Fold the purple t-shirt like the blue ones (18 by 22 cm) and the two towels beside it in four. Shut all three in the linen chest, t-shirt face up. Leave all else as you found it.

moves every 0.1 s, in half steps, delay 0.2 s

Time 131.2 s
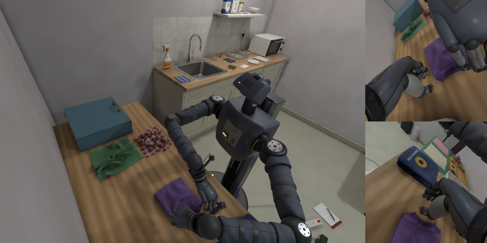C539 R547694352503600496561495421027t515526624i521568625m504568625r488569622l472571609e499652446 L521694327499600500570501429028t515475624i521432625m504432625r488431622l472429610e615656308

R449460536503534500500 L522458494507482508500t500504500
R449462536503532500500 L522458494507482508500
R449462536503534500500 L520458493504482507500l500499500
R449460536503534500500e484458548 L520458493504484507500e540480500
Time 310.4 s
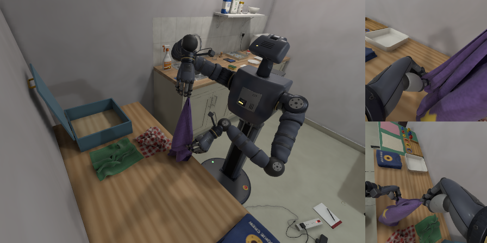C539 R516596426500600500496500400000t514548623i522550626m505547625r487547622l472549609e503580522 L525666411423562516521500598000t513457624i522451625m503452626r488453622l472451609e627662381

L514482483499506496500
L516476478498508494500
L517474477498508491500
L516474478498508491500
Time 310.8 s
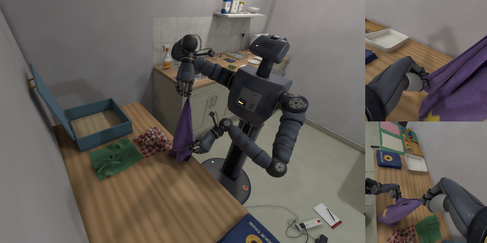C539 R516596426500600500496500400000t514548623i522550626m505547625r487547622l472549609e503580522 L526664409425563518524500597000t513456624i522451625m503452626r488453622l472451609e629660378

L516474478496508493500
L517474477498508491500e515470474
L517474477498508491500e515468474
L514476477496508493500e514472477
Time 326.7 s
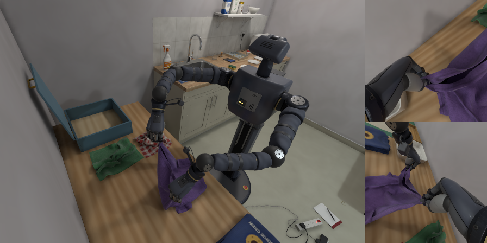C539 R487647400500600500496500400000t514548623i522550626m505547625r487547622l472549609e499604502 L509682352495600507584500554000t513455624i522450626m503451626r488453622l472451609e612636374

hold
L500498500
Lt506467481i497520490m502510494r499497500l500497500
L500496500t503490494i499503498m501496498r499489501l499491501
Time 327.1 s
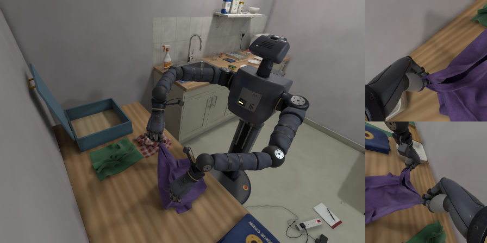C539 R487647400500600500496500400000t514548623i522550626m505547625r487547622l472549609e499604502 L510682352495600507584500554000t513455624i522450626m503451626r488453622l472451609e612636374

L502496499t502513500i500486501m499486499r500485500l500481500
Lt501519501i501484500m497484499r500482501
L502498499t502522502i499483499m498485499r501489499l501490499
Lt500513501i499491499m499493500r500494499l501495500
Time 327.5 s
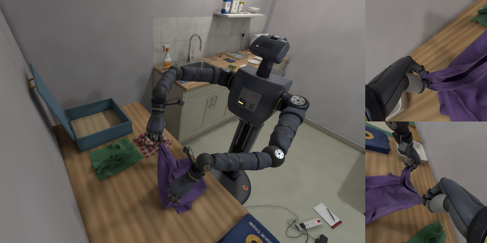C539 R487647400500600500496500400000t513548623i522550626m505547625r487547622l472549609e499604502 L510682352495600507584500554001t514459623i522443626m505442625r487441622l471439610e612636374

L502496499t500504500i499497500
Lt500499500i500501500m500501500
hold
Li500501500
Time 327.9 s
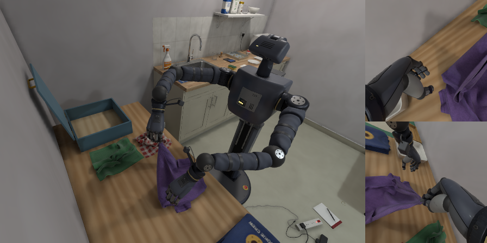C539 R487647400500600500496500400000t514548623i522550626m505547625r487547622l472549609e499604502 L510681352495600507584500554029t515475624i521432625m504432625r487432621l473431610e612635374

hold
hold
L503488497499500498500
L509474495496498498500
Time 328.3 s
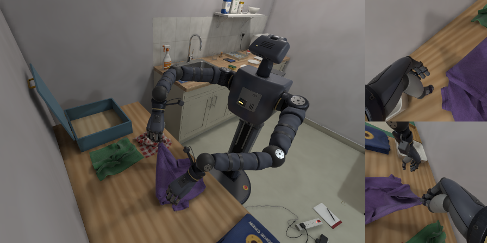C539 R487647400500600500496500400000t513548623i522550626m505547625r487547622l472549609e499604502 L510681352495600507584500554027t515474624i521432625m504432625r487432621l473431610e612635374

L520462493495492497500
L533458495493486495500e524478476
L545464503495482497500
L554476514497480497500
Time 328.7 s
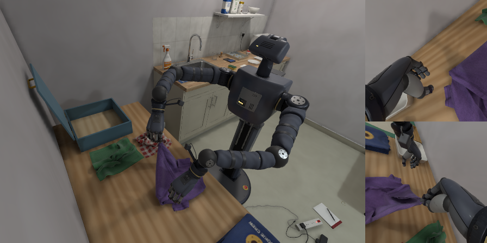C539 R486647400500600500496500400000t513548623i522550626m505547625r487547622l472549609e499604502 L513675350497600504582500558027t515474624i521433625m504432625r487432621l473431610e614634372

L557486522497480497500
L556492528497480497500
L550500536499478496500
L544510544500476497500
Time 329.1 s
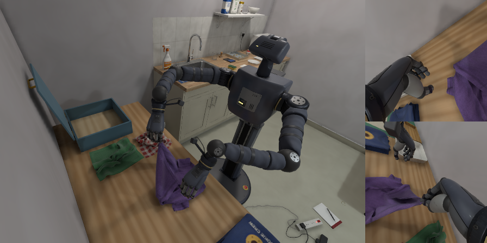C539 R487647400500600500496500400000t513548623i522550626m505547625r487547622l472549609e499604502 L525670354498600500572501570027t515474624i521433625m504432625r487432621l473431610e623632367

L536518548502474499500
L530526550502476499500
L523530551502478499500e495518510
L520534551500478497500
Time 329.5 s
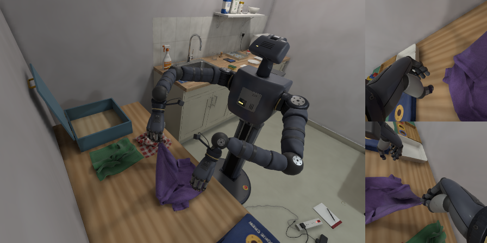C539 R487647400500600500496500400000t513548623i522550626m505547625r487547622l472549609e499604502 L534673363499600500557500582027t515474624i521433625m504432625r487432621l473431610e627636365

L518534551499480498500
L513536552500480500500
L510536552500478500500
L509538550502478499500
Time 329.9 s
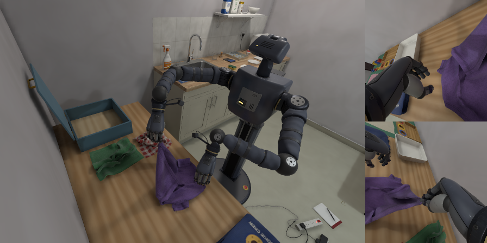C539 R487647400500600500496500400000t514548623i522550626m505547625r487547622l472549609e499604502 L539681376500600500541500591027t515474624i521433625m504432625r487432621l473431610e625642370

L505540549502478499500
L501542550500478500500
L498540549500480500500
L494538548500482500500e469522535
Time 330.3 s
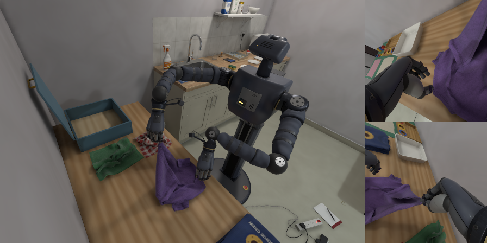C539 R487647400500600500496500400000t514548623i522550626m505547625r487547622l472549609e499604502 L540689386500600500527500596027t515474624i521433625m504432625r487432621l473431610e621648374

L491540548499484498500e467520539
L488540547499484498500e469522543
L487536543500484500500
L488532535501488502500
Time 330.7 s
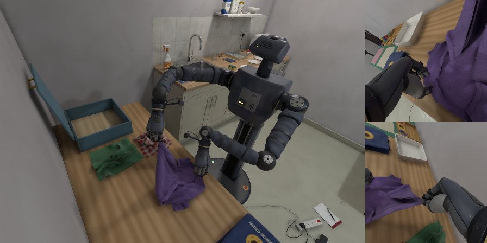C539 R487647400500600500496500400000t514548623i522550626m505547625r487547622l472549609e499604502 L538698397500600500513500599027t515474624i521433625m504432625r487432621l473431610e614654383

L490524525500492500500
L493516517500494500500
L497508508
hold
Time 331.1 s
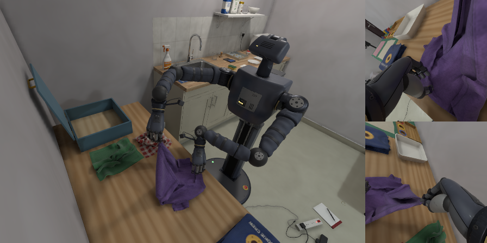C539 R487647400500600500496500400000t513548623i522550626m505547625r487547622l472549609e499604502 L536704404500600500504500600027t515474624i521433625m504432625r487432621l473431610e608658392

L500498500500500500500
hold
L500500500
hold
L501504502501504502500
L502508506501512504500
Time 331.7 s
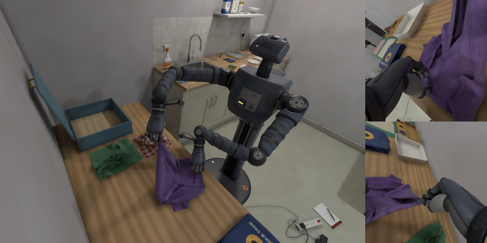C539 R487647400500600500496500400000t514548623i522550626m505547625r487547622l472549609e499604502 L535705404500600500504500600027t515474624i521433625m504432625r487432621l473431610e608658392

L504514510501520507500
L505518515502526509500
L502520517502530509500
L500522518501530510500e525502481
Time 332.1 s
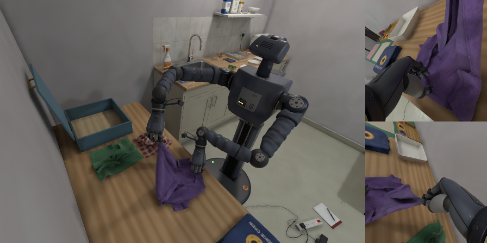C539 R487647400500600500496500400000t514548623i522550626m505547625r487547622l472549609e499604502 L536708406495600501518499598027t515474624i521433625m504432625r487432621l473431610e612660390

L496522520502528511500
L490522519504524510500
L489520520505518509500
L486512523505516509500
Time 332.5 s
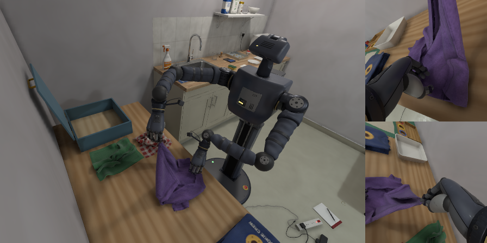C539 R487647400500600500496500400000t514548623i522550626m505547625r487547622l472549609e499604502 L534713411488599504538500592027t515474624i521433625m504432625r487432621l473431610e617661387

L483506526502510506500
L481502527
L480500528
L481500527500500500500
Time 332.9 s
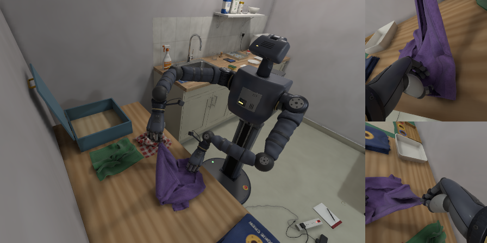C539 R487647400500600500496500400000t514548623i522550626m505547625r487547622l472549609e499604502 L530714416485599508545500589027t515474624i521433625m504432625r487432621l473431610e616662389

L480498528e476496518
L481498527
L480498525
L478498527
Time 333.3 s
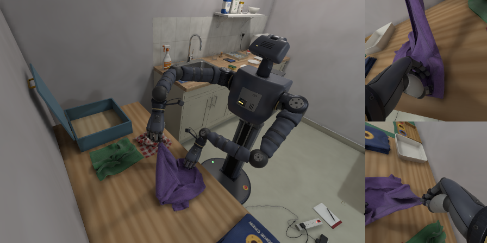C539 R487647400500600500496500400000t514548623i522550626m505547625r487547622l472549609e499604502 L526714422485599508545500589027t515474624i521433625m504432625r487432621l473431610e612662393

L480498528
L481498527
L480498525
L480498525
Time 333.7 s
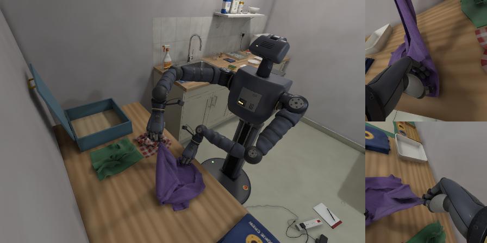C539 R487647400500600500496500400000t514548623i522550626m505547625r487547622l472549609e499604502 L522714428485599508545500589027t515474624i521433625m504432625r487432621l473431610e607662398

L480498528
L480498528e478492524
L481498527e478490524
L480496525
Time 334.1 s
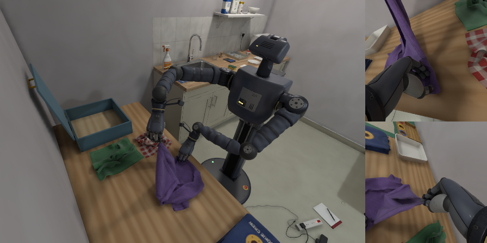C539 R487647400500600500496500400000t514548623i522550626m505547625r487547622l472549609e499604502 L517714434485599508545500589027t515474624i521433625m504432625r487432621l473431610e602662405

L481494524
L486492520
L489492515
L491494511
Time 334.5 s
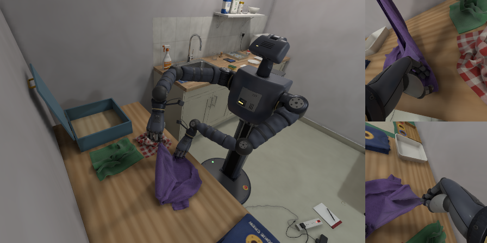C539 R487647400500600500496500400000t514548623i522550626m505547625r487547622l472549609e499604502 L513713440485599508545500589027t515474624i521433625m504432625r487432621l473431610e597660411

hold
L498498501
hold
hold
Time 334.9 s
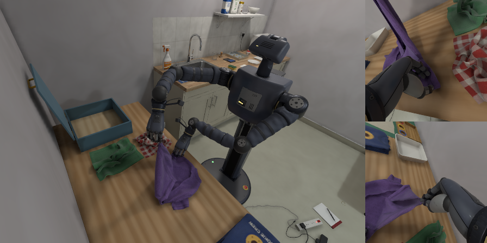C539 R487647400500600500496500400000t513548623i522550626m505547625r487547622l472549609e499604502 L511712441485599508545500589027t515474624i521433625m504432625r487432621l473431610e596659413

hold
hold
hold
L501500502
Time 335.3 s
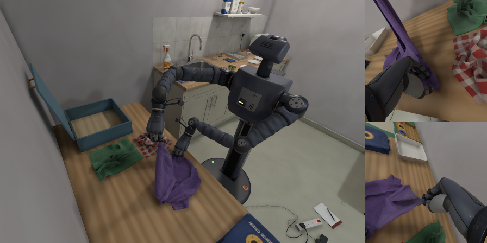C539 R487647400500600500496500400000t514548623i522550626m505547625r487547622l472549609e499604502 L511712441485599508545500589027t515474624i521433625m504432625r487432621l473431610e596659413

L498502510499506498500
L496504517497512497500
L495508515499512496500
L497514508499508496500
L500520503499504498500
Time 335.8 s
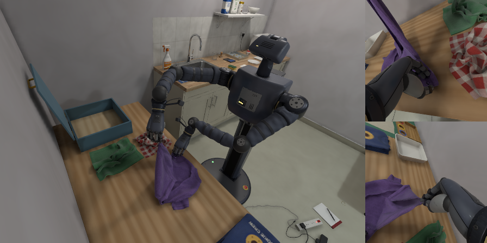C539 R487647400500600500496500400000t514548623i522550626m505547625r487547622l472549609e499604502 L511713444487599507550500586027t515474624i521433625m504432625r487432621l473431610e596659414

L501520502
L501512502
hold
hold
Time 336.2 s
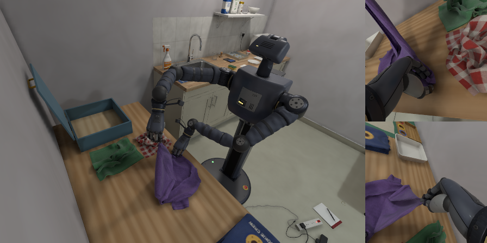C539 R487647400500600500496500400000t514548623i522550626m505547625r487547622l472549609e499604502 L510716444488599507553500585027t515474624i521433625m504433625r487432621l473431610e595660416

Lm500500501
Lt500498500i500503500m500501501r500502500l500503500
Lt500495500i500505500m500504501r500504500l500505500
Li500505500m500504500r500504500l500506500
Lt500496500i500506500m500505500r500504500l500506500
Lt500496500i500506500m500505500r500505500l500506500
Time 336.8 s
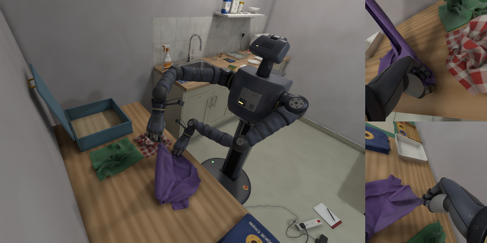C539 R487647400500600500496500400000t514548623i522550626m505547625r487547622l472549609e499604502 L510716444488599507553501585023t515472624i521435626m504434625r487434621l472433610e595660416

Lt500496500i500506500l500506500
Lt500496500i500506500m500504501r500505500l500506500
Lt500496500i500506500m500504501r500505500l500506500
Lt500495500i500507499m500504500r500505500l500506499
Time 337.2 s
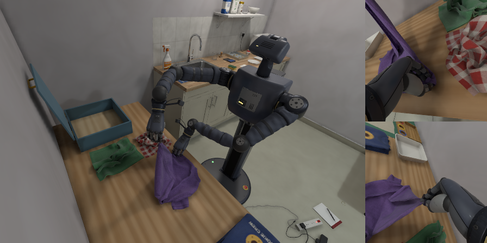C539 R487647400500600500496500400000t514548623i522550626m505547625r487547622l472549609e499604502 L510716444488599507553501585012t515467624i521441626m504441625r487440621l472441610e595660416

Lt499495500i500508499m500505500r500505500l500506499
Lt499495500i500507499m500505500r500505500l500505500
Lt500494499i499506498r500505500
Lt500492499m500505500r500505500
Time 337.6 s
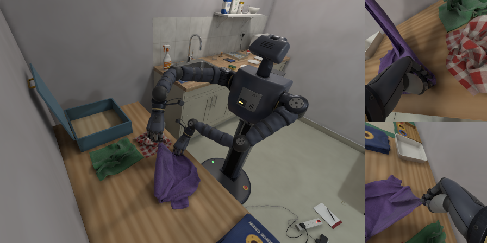C539 R487647400500600500496500400000t514548623i522550626m505547625r487547622l472549609e499604502 L510716444488599507553501585002t515463625i522447626m504445625r487445621l472448609e595660416

Lt500495499i499502499m500505500r500505500
Lt501492498i499504499m500501500
Lt503475490i499514495m501505497
Lt506460479i498522490m501509494
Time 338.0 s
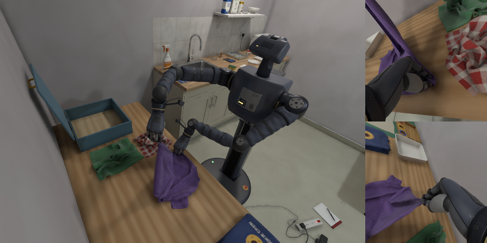C539 R487647400500600500496500400000t514548623i522550626m505547625r487547622l472549609e499604502 L510716444488599507553501585000t514463626i521448626m504450626r487452622l472451610e595660416

Lt507454472i496526486m501512493
hold
Li496526486
hold
hold
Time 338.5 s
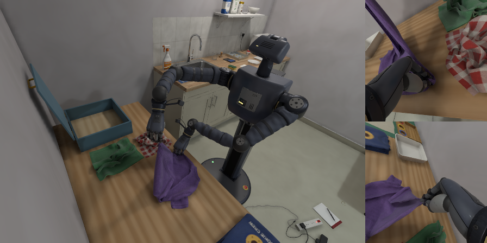C539 R487647400500600500496500400000t513548623i522550626m505547625r487547622l472549609e499604502 L510716445488599507553500585000t514459624i522448626m505450625r487454622l472451610e595660416

L503496497
L506486495500502500500
L510472494e502490477
L513462491500502497500t508457474e499486474
L513460491e500488476
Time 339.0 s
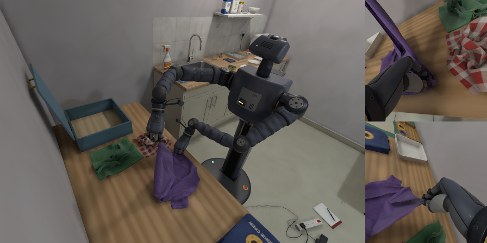C539 R486647400500600500496500400000t513548623i522550626m505547625r487547622l472549609e499604502 L511714444488599507554500584000t514458624i522448626m505450625r487454622l472451610e596660414

L513460491499500498500
L513458491
L513460491499502498500
L513462491e496476474
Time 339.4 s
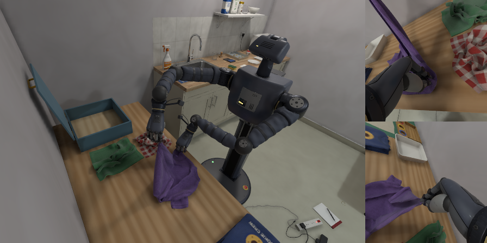C539 R487647400500600500496500400000t513548623i522550626m505547625r487547622l472549609e499604502 L515704442489599507554500584000t514458624i522448626m505450625r487454622l472451610e596656408

L512460492e491464471
L513460491499502498500e493468474
L513462491e495470476
L512464492e492464475
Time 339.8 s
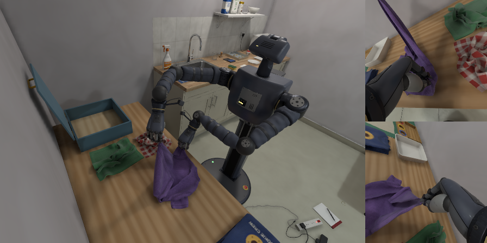C539 R487647400500600500496500400000t513548623i522550626m505547625r487547622l472549609e499604502 L518695440490599506555501583000t514458624i522448626m505450625r487454622l472451610e595651402

L510468494e494470481
L506476495500500497500
L505484496
hold
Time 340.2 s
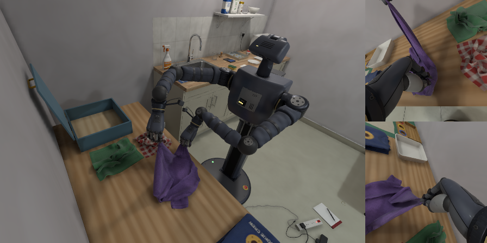C539 R487647400500600500496500400000t513548623i522550626m505547625r487547622l472549609e499604502 L520689438491599506555500583000t514458624i522448626m505450625r487454622l472451610e594645398

hold
hold
hold
hold
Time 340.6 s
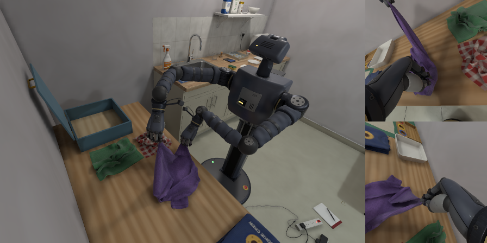C539 R487647400500600500496500400000t513548623i522550626m505547625r487547622l472549609e499604502 L520687438491599506556500583000t514458624i522448626m505450625r487454622l472451610e594644398

hold
hold
R500496500 L506490498500502500500
R498492501 L512478495500504500500e500478482
R500490503 L515466490500506500500e498458470
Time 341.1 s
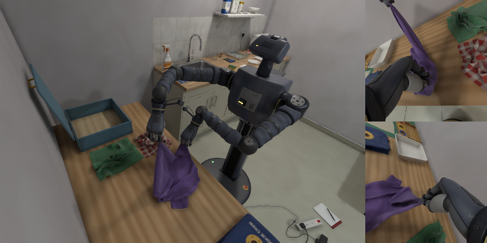C539 R487647400500600500496500400000t513548623i522550626m505547625r487547622l472549609e499604502 L520687438491599506556500583000t514458624i522448626m505450625r487454622l472451610e594644398

R498488504e500488503 L519458486499506498500e500448466
R497486503 L522454486499506498500e504450468
R497486503 L521456484499506498500e508458469
R498486504 L521456484499506498500
